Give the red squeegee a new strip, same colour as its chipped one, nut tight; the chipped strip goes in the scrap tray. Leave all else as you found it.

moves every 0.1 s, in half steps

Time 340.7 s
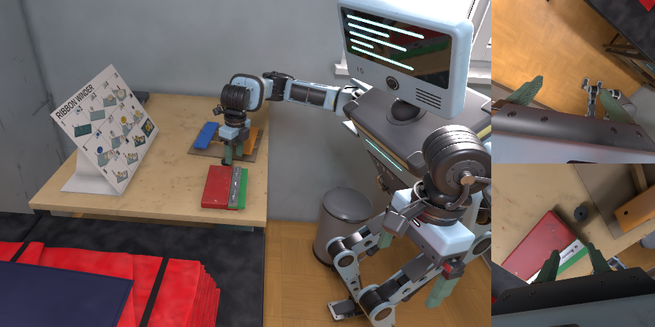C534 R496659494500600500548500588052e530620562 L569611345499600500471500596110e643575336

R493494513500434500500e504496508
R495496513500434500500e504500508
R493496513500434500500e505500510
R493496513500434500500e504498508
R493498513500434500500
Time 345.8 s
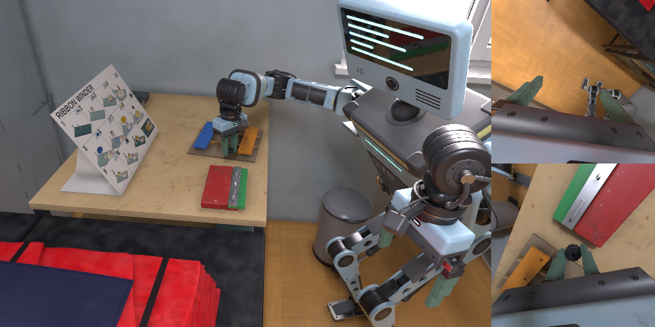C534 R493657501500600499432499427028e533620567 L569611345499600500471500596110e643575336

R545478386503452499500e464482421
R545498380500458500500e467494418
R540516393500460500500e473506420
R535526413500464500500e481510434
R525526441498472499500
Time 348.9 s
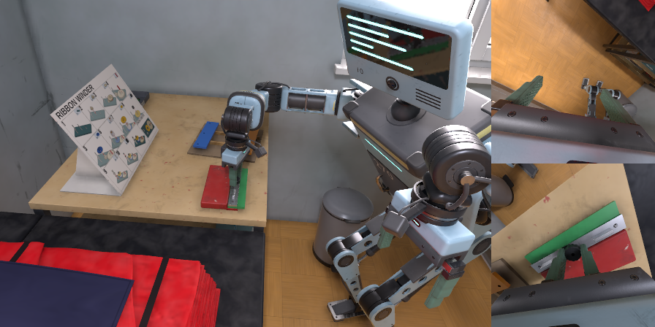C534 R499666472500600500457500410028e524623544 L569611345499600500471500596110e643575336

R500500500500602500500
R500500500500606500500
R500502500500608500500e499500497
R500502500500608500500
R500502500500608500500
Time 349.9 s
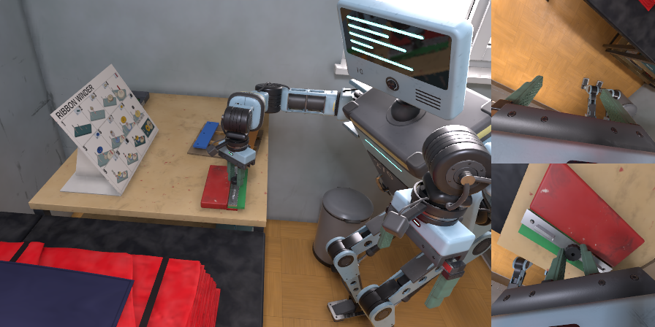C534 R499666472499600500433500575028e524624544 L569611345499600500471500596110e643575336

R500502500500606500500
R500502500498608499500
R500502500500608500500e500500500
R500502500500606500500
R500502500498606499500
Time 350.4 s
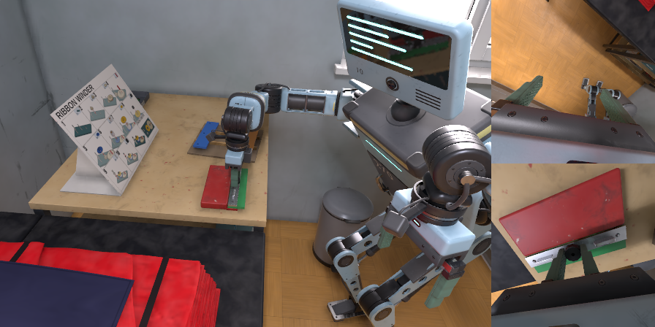C534 R499666472500600500526500597028e524624544 L569611345499600500471500596110e643575336

R500502500500608500500
R500502500500608500500e500500500
R500502500498608499500
R500502500500606500500
R500502500500600500500
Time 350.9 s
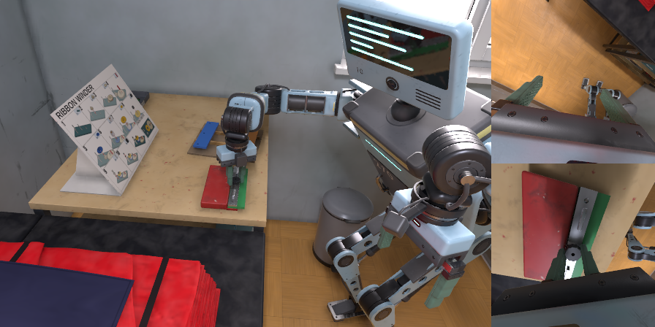C534 R499666472500600500595500531028e524626543 L569611345499600500471500596110e643575336

R500502500500564500500
R500502500500524500512
R500500500
hold
hold
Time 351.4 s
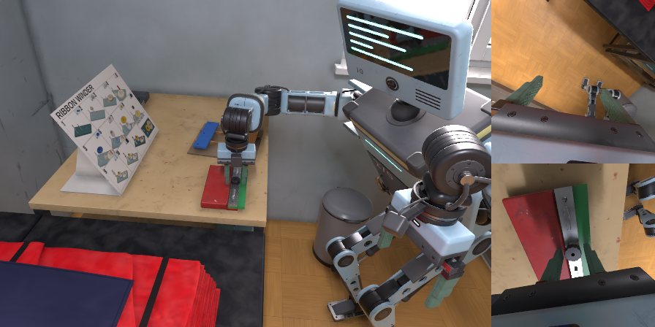C534 R499666472500600500600500503040e524626543 L569611345499600500471500596110e643575336

R499498502500492500500
R499498502500456500500e501492504
R500500500500418500500
R501500498500398500500
R501500498500396500500e500494500
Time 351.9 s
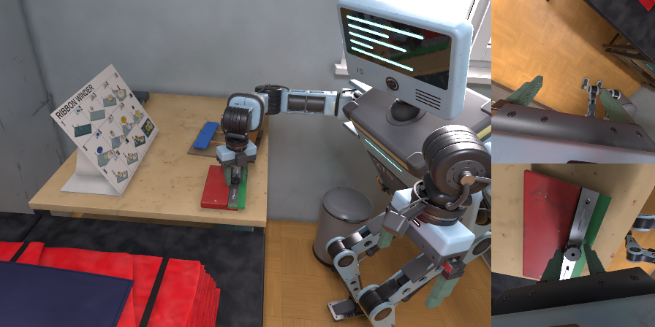C534 R499666472500600500586500552040e524626544 L569611345499600500471500596110e643575336

R500500500500396500500
R499500502500396500500
R500500500500396500500
R500500500500394500500e501494504
R500500500500394500500
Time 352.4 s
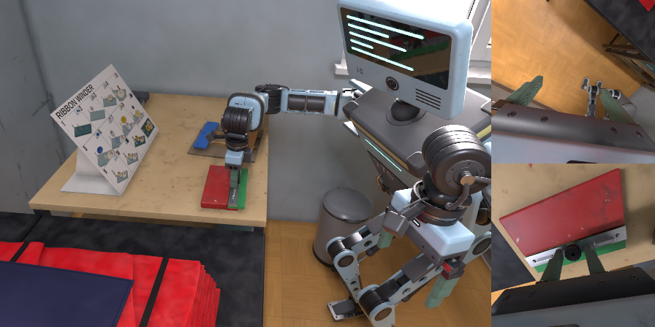C534 R499666472500600500506500600040e524625544 L569611345499600500471500596110e643575336

R498500499500396500500
R500500500500396500500
R500500500500394500500e500496500
R500500500500394500500
R500500500500396500500
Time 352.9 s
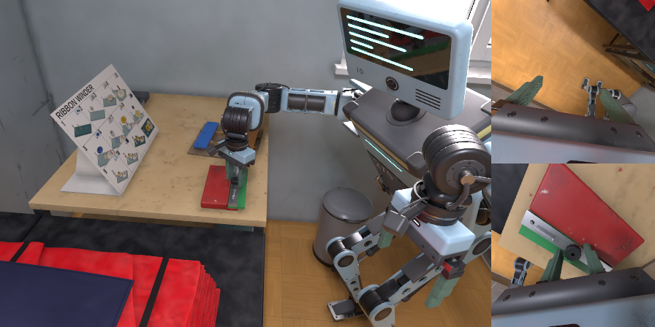C534 R499666472500600500421500561040e524624544 L569611345499600500471500596110e643575336

R500502500500396500500e500498500
R500500500500396500500
R500500500500394500500
R500500500500394500500e501494504
R500500500500396500500
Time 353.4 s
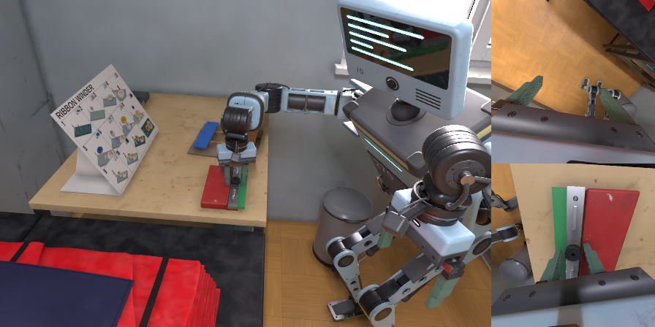C534 R499666472500600500405500469040e524623544 L569611345499600500471500596110e643575336

R500498500500396500500
R500500500500394500500
R500500500500394500500e501496503
R500500500500396500500
R500498500499396502500
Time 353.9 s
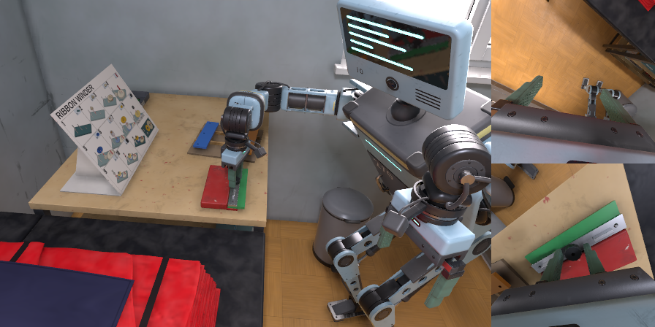C534 R499666472500600500472500404040e524623544 L569611345499600500471500596110e643575336

R500502500500394500500e500500500
R500500500500396500500
R501500498498396499500
R500500500500402500500e500494500
R500500500500438500500
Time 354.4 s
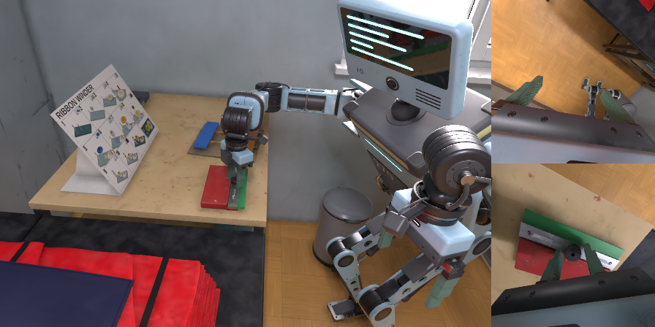C534 R499666472500600500562500422040e524623544 L569611345499600500471500596110e643575336

hold
R500500500500496500500
R499500502500500500460
R500500500
hold
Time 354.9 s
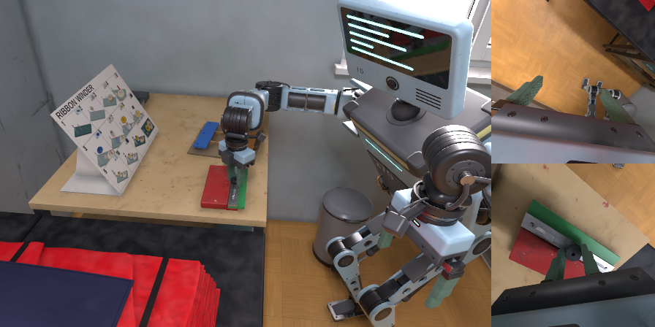C534 R499666472500600500570500428028e524622544 L569611345499600500471500596110e643575336

hold
hold
hold
R500500500500544500500
R500502500500586500500
R500502500500602500500e499500497
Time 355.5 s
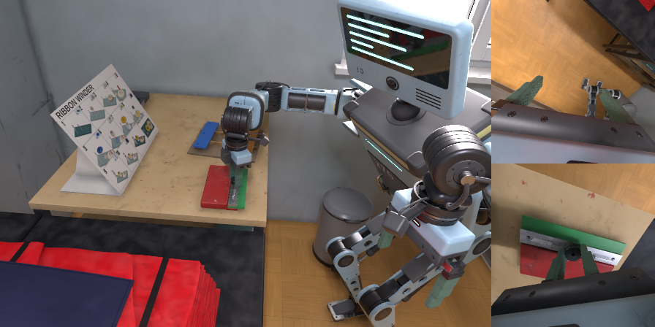C534 R499666472500600500536500407028e524623544 L569611345499600500471500596110e643575336

R500502500500604500500
R500504500500606500500
R500504500500606500500
R500504500500604500500e500500500
R500504500500604500500
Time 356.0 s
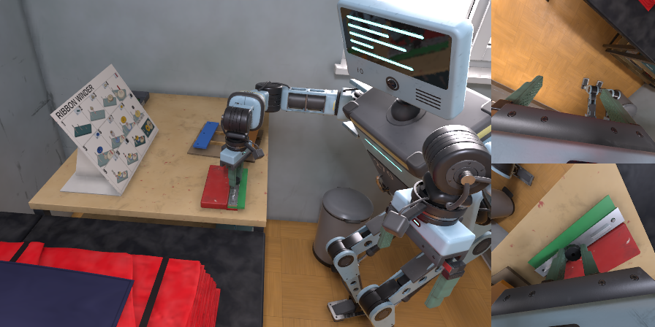C534 R499666472500600500443500418028e524623544 L569611345499600500471500596110e643575336

R500504500500606500500
R500504500500606500500e500502500
R500504500500604500500
R500504500500606500500
R500504500500606500500e500502500
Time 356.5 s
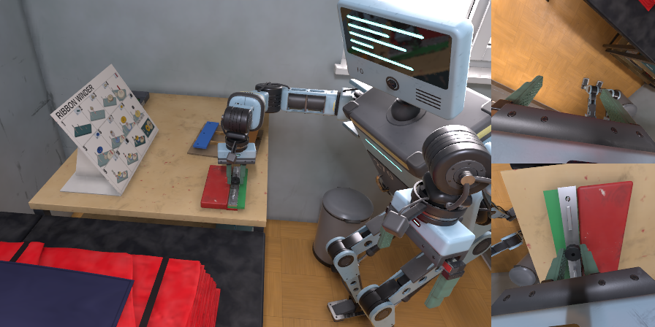C534 R499666472499600500400499501028e524624544 L569611345499600500471500596110e643575336

R500504500500604500500
R500504500500604500500
R500504500500606500500e500502500
R500504500498606499500
R500504500498604499500
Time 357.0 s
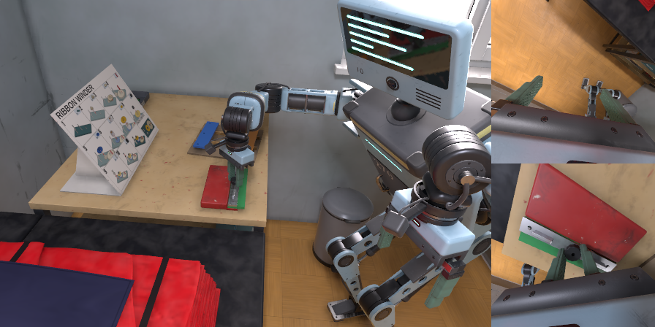C534 R498666472499600500444500583028e524624544 L569611345499600500471500596110e643575336

R500504500500604500500
R500504500500606500500e500502500
R500504500498606499500
R500504500498604499500
R500504500500604500500e500502500
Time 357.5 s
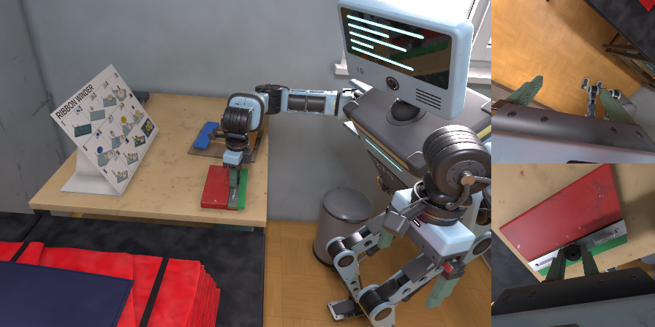C534 R498666472500600500537500593028e524625544 L569611345499600500471500596110e643575336

R500504500500606500500
R500504500498606499500
R500504500498606499500
R500504500500606500500e500502500
R500504500500598500500
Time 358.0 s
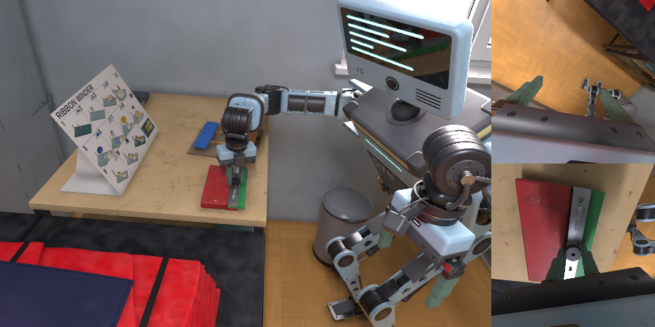C534 R499666472500600500598500522028e524626544 L569611345499600500471500596110e643575336

R500504500500562500500
R500504500500522500512
R500502500
R500500500500500500500
R500498500
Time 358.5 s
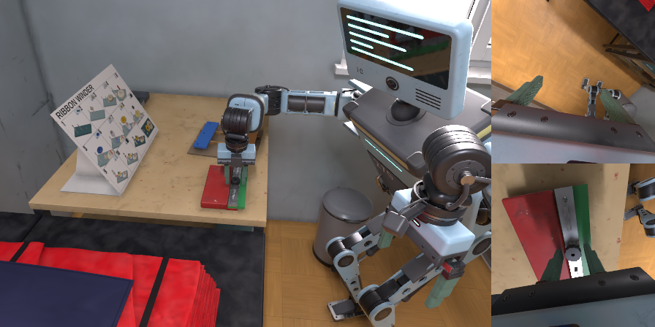C534 R499667472500600500600500504040e524626544 L569611345499600500471500596110e643575336

R500498500500492500500
R500500500500456500500
R500500500500418500500e499494502
R500500500500400500500
R500500500500396500500
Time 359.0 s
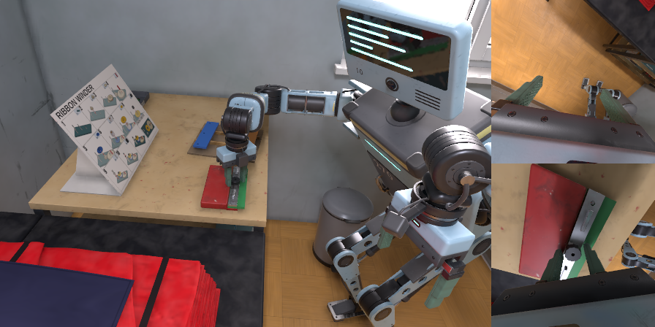C534 R499667472500600500581500559040e524626544 L569611345499600500471500596110e643576336

R500500500500394500500e501494503
R500500500500394500500
R500498500500396500500
R500500500500396500500
R500500500500394500500e499494502
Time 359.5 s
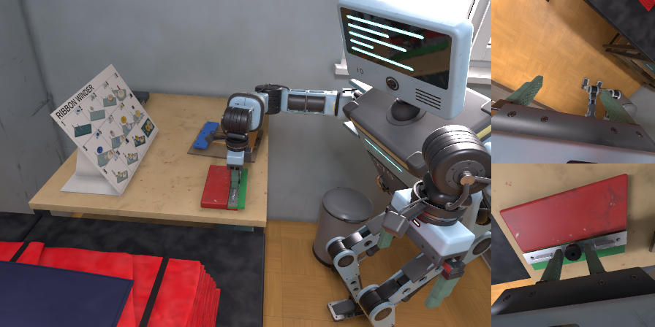C534 R499667472500600500496500600040e524625544 L569611345499600500471500596110e643575336

R500502500500394500500
R500500500500396500500
R500500500500396500500
R500500500500396500500e500494500
R500500500500396500500
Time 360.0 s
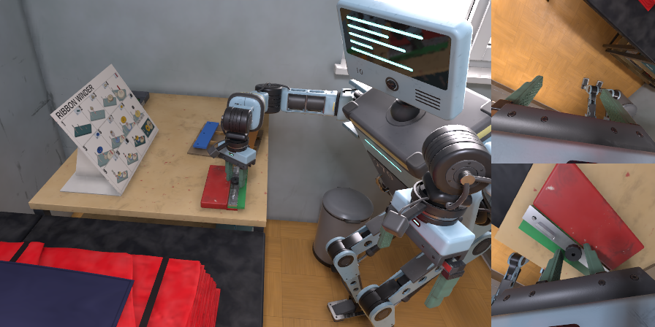C534 R499666472500600500416500553040e524624544 L569611345499600500471500596110e643575336

R500500500500394500500
R500502500500394500500e500496500
R500500500500396500500
R500498500500396500500
R500500500500394500500
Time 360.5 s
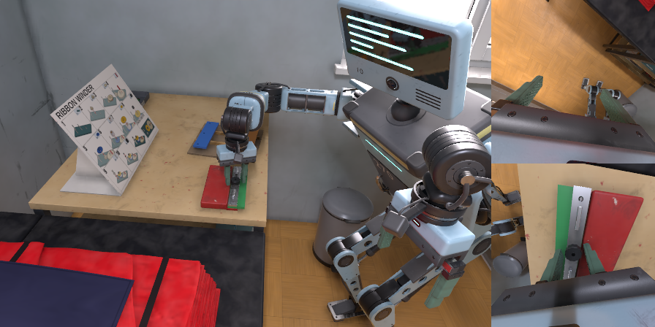C534 R499666472500600500408500460040e524624544 L569611345499600500471500596110e643575336

R498500499500394500500e500498500
R500500500500396500500
R500500500499396502500e501494504
R500500500499394502500
R500500500500394500500
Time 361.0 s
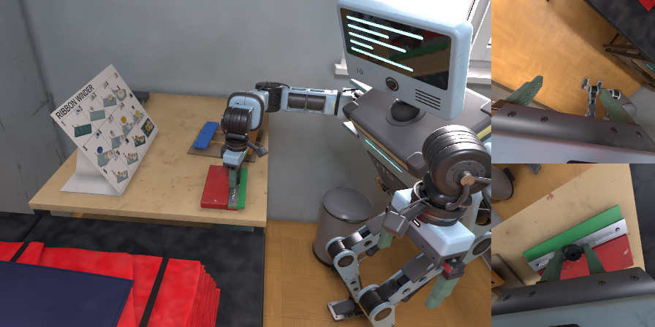C534 R499667472500600500482500402040e524623544 L569611345499600500471500596110e643576336

R500500500500394500500
R500500500500396500500e500494500
R500500500500396500500
R500500500500402500500
R500500500500438500500
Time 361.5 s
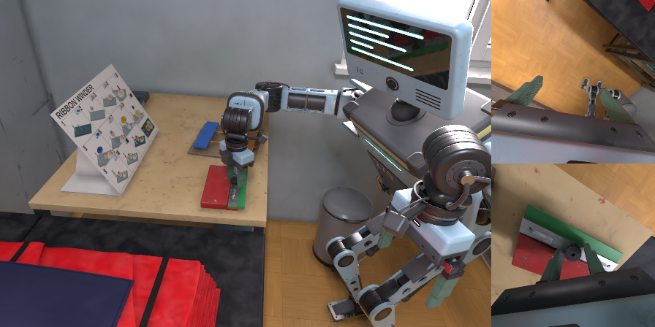C534 R499667472500600500567500425040e524623544 L569611345499600500471500596110e643575336

R500500500500476500500
hold
R500500500500500500460
hold
hold
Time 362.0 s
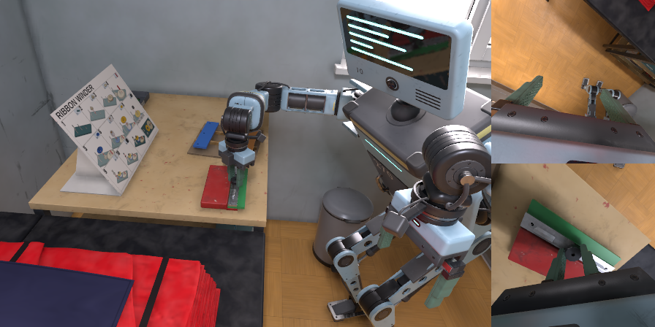C534 R499667472500600500570500429028e524623544 L569611345499600500471500596110e643575336

hold
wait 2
R500500500500544500500
R500500500500588500500e500496500
R500502500500604500500
R500502500500604500500
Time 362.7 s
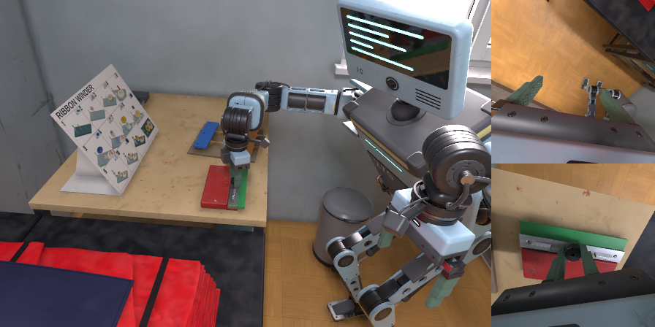C534 R499667472500600500526500404028e524623544 L569611345499600500471500596110e643575336

R500502500500604500500
R500502500500604500500e500500500
R500502500500606500500
R500504500500606500500
R500504500500604500500e500500500
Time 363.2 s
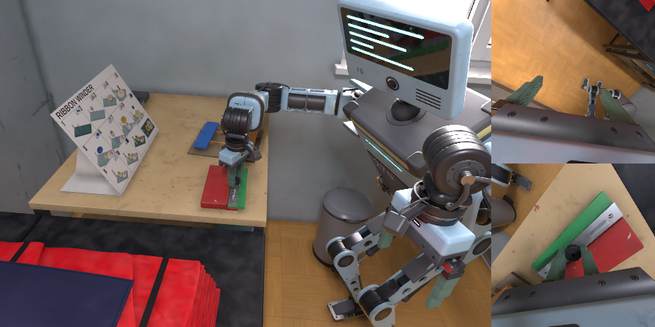C534 R499667472500600500435500424028e524624544 L569611345499600500471500596110e643575336

R500504500500604500500
R500504500500606500500
R500504500500606500500
R500504500500604500500e500500500
R500504500500604500500
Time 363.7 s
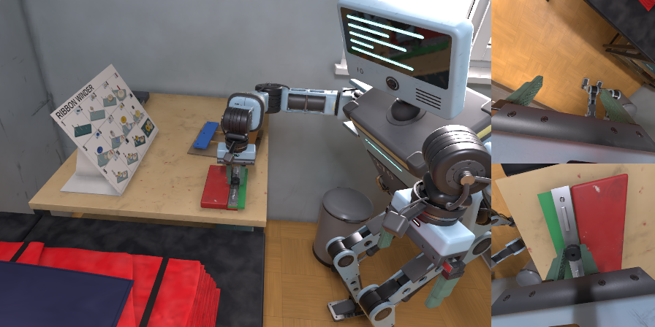C534 R499667472500600500401500510028e524624544 L569611345499600500471500596110e643575336

R500504500500606500500
R500504500500606500500
R500504500500604500500e500504500
R500504500500604500500
R500504500500606500500e501500504
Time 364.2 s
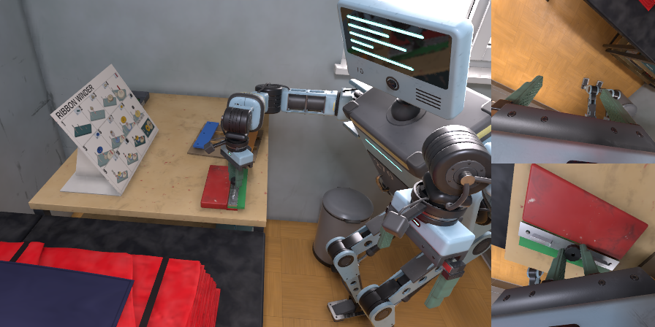C534 R499667472500600500452500588028e524625544 L569611345499600500471500596110e643575336

R500504500500606500500
R500504500500606500500
R500504500500604500500
R500504500500604500500e500502500
R500504500500606500500
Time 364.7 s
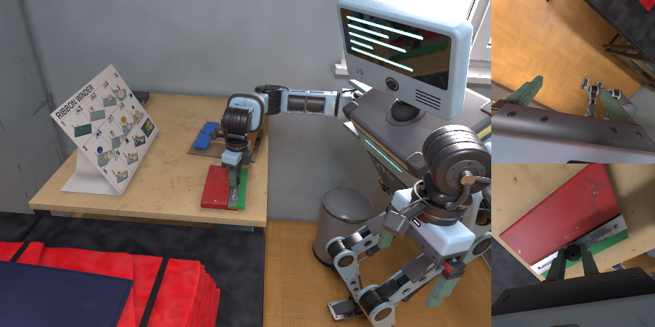C534 R499667472500600500546500589028e524626544 L569611345499600500471500596110e643576336

R500504500500606500500
R500504500500604500500
R500504500500606500500e501502503
R500504500500598500500
R500504500500562500500
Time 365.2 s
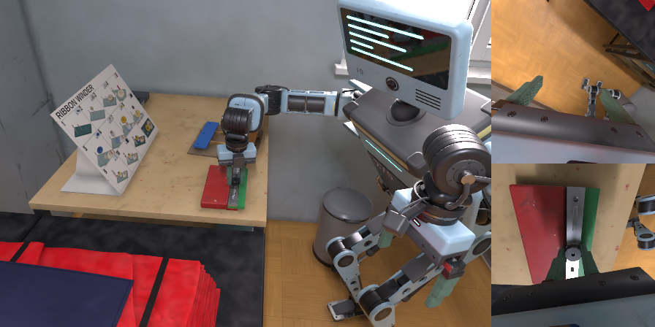C534 R499667472500600500599500514028e524626544 L569611345499600500471500596110e643575336

R500502500500522500513
R500502500500504500500
R500500500
R500498500
R500498500500492500500
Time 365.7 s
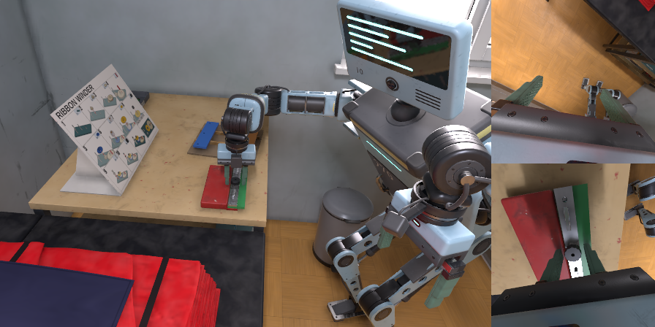C534 R499667472500600500600500503041e524627544 L569611345499600500471500596110e643575336

R500498500500456500500
R500500500500418500500e500496500
R500500500500400500500
R500500500500396500500
R500502500500394500500e499494502
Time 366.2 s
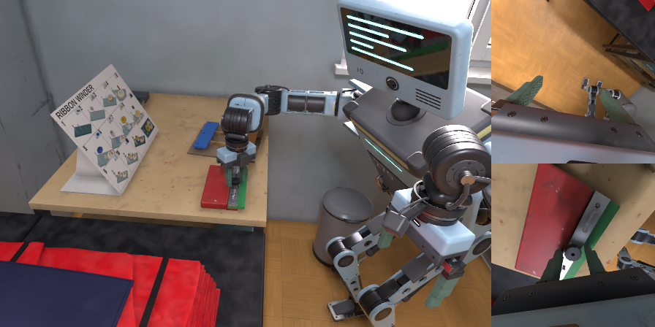C534 R499667472500600500574500567041e524626544 L569611345499600500471500596110e643575336

R500500500500394500500
R500498500500396500500
R500498500500396500500
R500502500500394500500e500494500
R500502500500396500500
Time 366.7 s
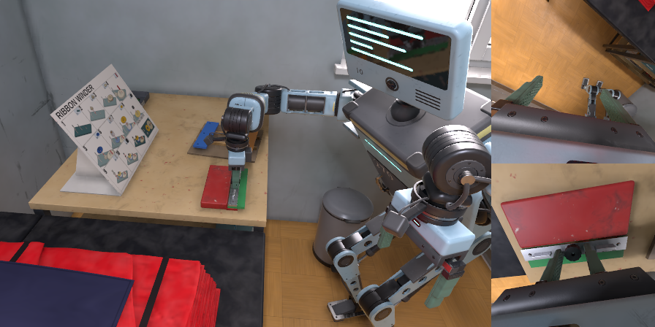C534 R499667472500600500486500599041e524625544 L569611345499600500471500596110e643575336

R500500500500396500500
R500500500500394500500
R500500500500394500500e499492497
R500500500500396500500
R500498500500396500500
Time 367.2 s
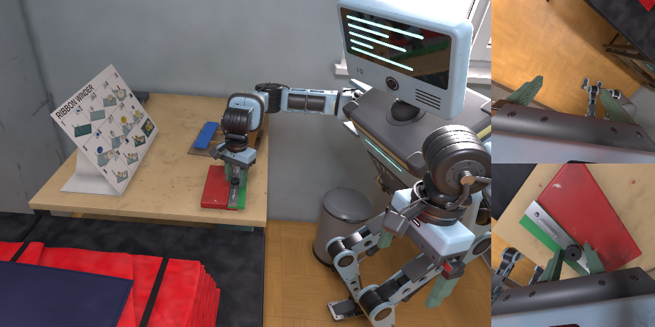C534 R499667472500600500411500545041e524624544 L569611345499600500471500596110e643575336

R500500500500396500500
R500500500500396500500e499494497
R500500500500394500500
R500500500499394502500
R500500500499396502500
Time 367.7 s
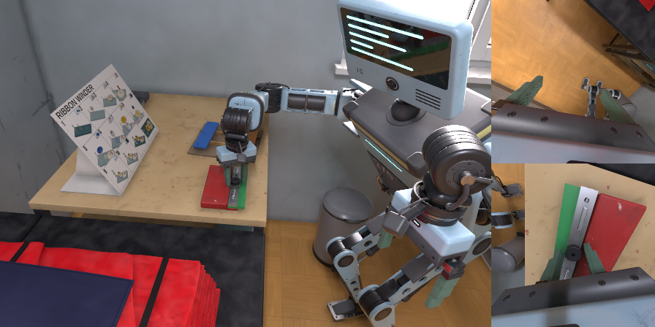C534 R499667472500600500413500451041e524624544 L569611345499600500471500596110e643575336

R500500500500396500500e500494500
R500500500500394500500
R500500500500394500500
R500502500500396500500
R498500499500396500500e500494500
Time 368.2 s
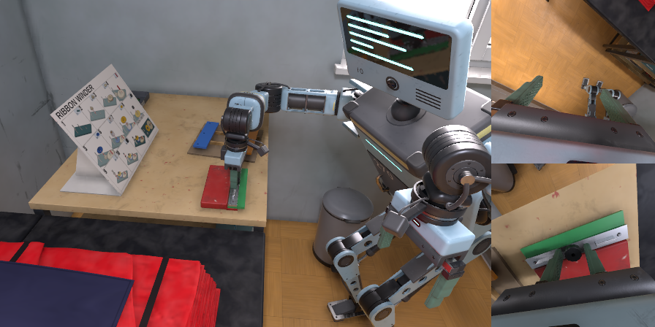C534 R499667472500600500491500400041e524624544 L569611345499600500471500596110e643575336

R500500500500396500500
R500498500500396500500
R500500500500402500500
R500500500500438500500
R500500500500476500500e501494504
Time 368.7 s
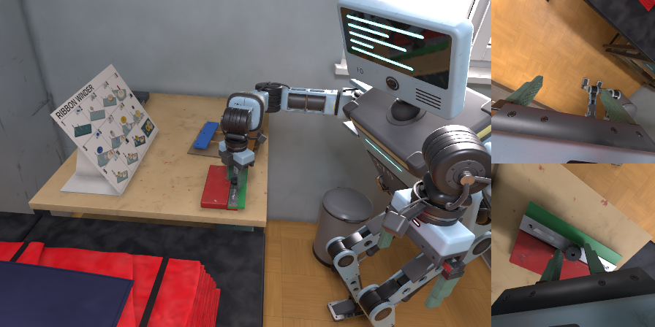C534 R499667472500600500568500427041e524623544 L569611345499600500471500596110e643575336

R500500500
R500500500500500500460
hold
hold
hold
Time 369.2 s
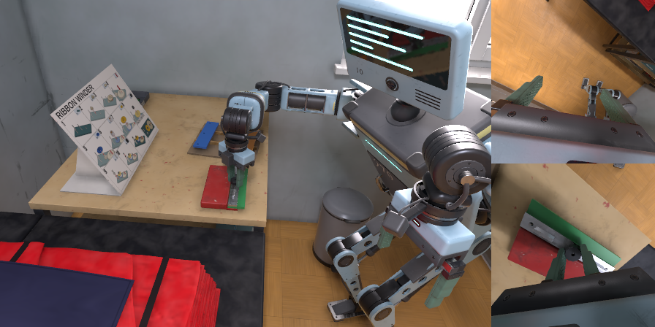C534 R499667472500600500570500429028e524623544 L569611345499600500471500596110e643575336

hold
hold
R500500500500544500500
R500502500500588500500
R500502500500604500500
R500502500500604500500e501498503
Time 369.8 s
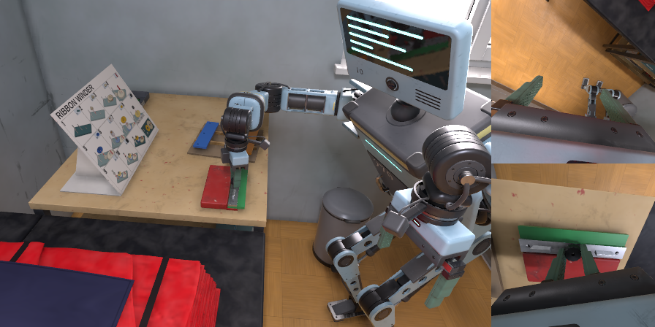C534 R499667472500600500517500401028e524624544 L569611345499600500471500596110e643575336

R500504500500604500500
R500504500500604500500
R500504500500606500500
R500504500500606500500e499500497
R500504500500604500500
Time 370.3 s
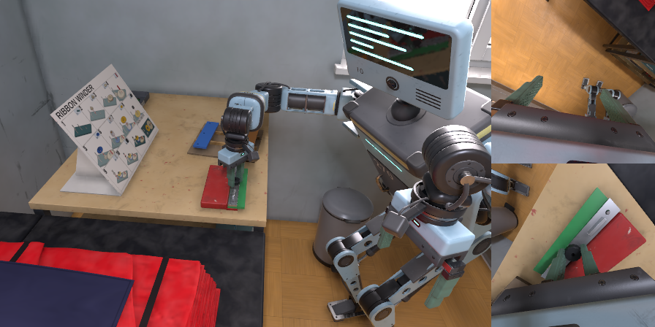C534 R499667472500600500428500430028e524624544 L569611345499600500471500596110e643575336

R500504500500604500500
R500504500500606500500
R500504500500606500500e500500500
R500504500500604500500
R500504500500604500500
